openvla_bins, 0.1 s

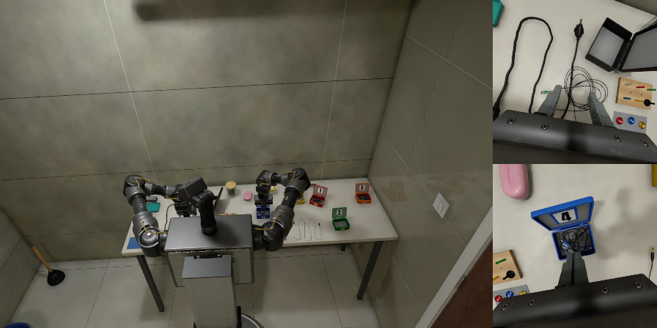R 108 282 1971, 3 67 74, 100 -4 0, 2. L -345 310 1911, 5 41 91, 100 -9 -2, 50. Base. Camera 2318, -4 -79 -61

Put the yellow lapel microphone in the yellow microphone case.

125 123 122 130 126 127 37 131 127 133 120 121 117 65 128 128 128
